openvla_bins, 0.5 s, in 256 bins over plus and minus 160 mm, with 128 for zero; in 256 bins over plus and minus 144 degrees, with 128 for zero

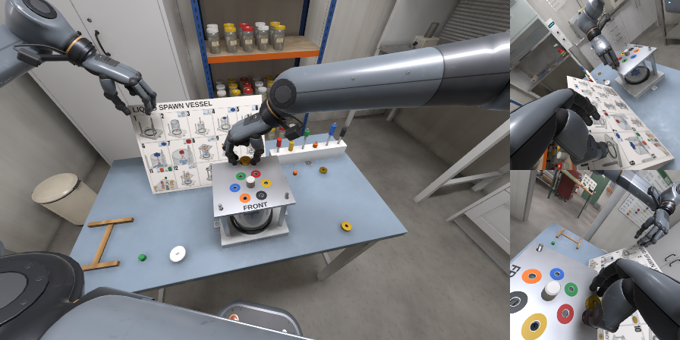R -29 -28 487, -5 67 74, -99 -12 4, 34, tips 17 22 124, 26 72 125, 6 72 125, -13 40 67. L -329 -170 501, 0 67 74, -99 12 -10, 40, tips 16 -18 123, 26 -75 125, 6 -75 125, -13 -40 67. Base. Head 10 48. Camera 541, 0 -67 -74

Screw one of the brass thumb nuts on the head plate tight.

130 127 129 128 93 91 90 128 128 128 128 128 128 128 128 128 128 128 128 128 128 128 128 128 128 107 128 128 128 128 128 128 128 128 128 128 128 128 128 128 128 128 128
